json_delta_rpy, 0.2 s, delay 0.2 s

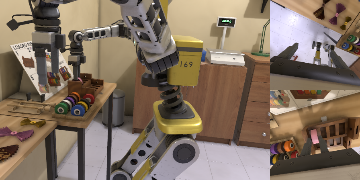R 392 -341 101, 0 0 -100, -18 -98 0, 26. L 363 233 268, 0 0 -100, 0 -100 0, 110. Base. Camera 160 914 458, -6 -95 -31, -100 4 6

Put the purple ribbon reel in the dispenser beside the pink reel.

{"right": {"position": {"x": 0.1, "y": 33.9, "z": 13.7}}}
